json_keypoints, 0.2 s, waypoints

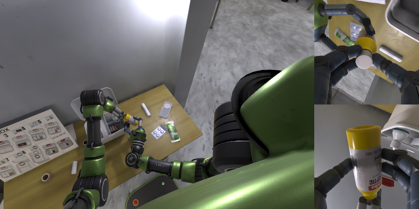R 500 -101 177, 96 -7 -25, -4 90 -43, 36, tips 0 -26 145, 12 27 146, -12 27 146. L 529 -66 244, -26 -43 -87, 91 20 -37, 13, tips 0 14 144, 12 -15 146, -12 -17 147. Base. Camera 93 -37 946, 47 -28 -84, -51 -86 0
{"right": {"points": [383.9, -92.1, 207.3, 500.9, -126.3, 189.0, 498.5, -75.8, 164.9], "thumb": [0.0, -26.3, 144.5], "index": [11.5, 26.9, 146.3], "middle": [-11.5, 26.8, 146.4]}, "left": {"points": [560.7, -14.5, 347.4, 544.1, -62.3, 237.4, 514.3, -69.0, 249.7], "thumb": [0.0, 14.4, 144.3], "index": [11.5, -14.6, 145.7], "middle": [-11.5, -16.6, 146.5]}, "base": [0.0, 0.0, 0.000]}

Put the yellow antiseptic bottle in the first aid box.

{"right": {"points": [383.1, -91.6, 208.2, 500.1, -127.8, 190.1, 497.3, -73.2, 164.1], "thumb": [0.0, -29.4, 144.6], "index": [11.5, 30.3, 146.5], "middle": [-11.5, 30.1, 146.5]}, "left": {"points": [560.0, -14.4, 347.8, 537.7, -63.3, 240.0, 519.6, -67.6, 247.5], "thumb": [0.0, -9.0, 132.7], "index": [11.5, 3.2, 137.9], "middle": [-11.5, 5.4, 136.5]}, "base": [-0.4, 0.2, 0.000]}
